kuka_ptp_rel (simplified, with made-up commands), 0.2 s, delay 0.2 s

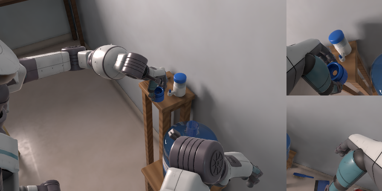R joints 108 78 -54 121 72 -80 41, 677 -393 988, 0 0 -100, 100 0 0, 119, tips 21 -14 152, 30 130 154, 6 130 155. L joints 93 41 -56 119 32 -114 89, 731 182 832, 3 0 -100, -80 -60 -3, 51, tips 21 -22 153, 34 -94 155, 8 -93 154. Torso joints 287. Camera 372 -672 1664, 24 70 -67, 93 -36 -4

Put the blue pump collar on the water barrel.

R: PTP_REL {A1 -0.09, A2 0.04, A3 -0.05, A4 0.08, A5 -0.07, A6 0.08, A7 0.06}
L: PTP_REL {A1 8.24, A2 -2.31, A3 -9.86, A4 -3.42, A5 6.88, A6 -0.03, A7 11.61}
L: GRIP(36.3)
SET_torso({t1 1.1})
